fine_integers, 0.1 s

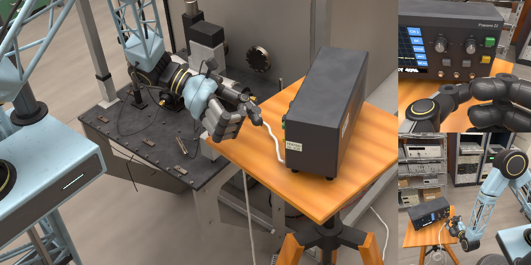R 352 537 95, 88 29 -38, 31 -95 0, 0, tips 0 0 176, 30 14 132, 0 15 132, -30 14 132. Camera 966 -169 854, -58 50 -64, 73 68 -12
35200,53708,9493,-24440,-3885,-16383,0,0,-42,17567,3034,1422,13230,0,1469,13214,-3034,1422,13230

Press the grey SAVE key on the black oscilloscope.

31894,52840,10833,-24472,-3842,-16429,0,0,-25,17581,3034,1430,13237,0,1494,13252,-3034,1430,13237
